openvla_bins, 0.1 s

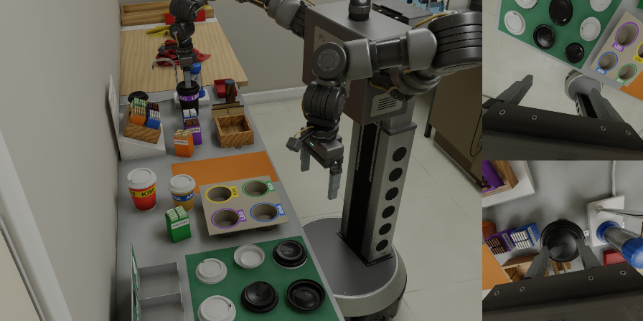R -211 -311 1846, 2 82 57, -19 -56 81, 54. L 182 45 1107, 3 82 57, -41 -51 76, 110. Base. Camera 955, -3 -82 -57

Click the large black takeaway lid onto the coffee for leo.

128 127 127 128 128 128 125 128 128 128 128 128 128 255 128 128 128
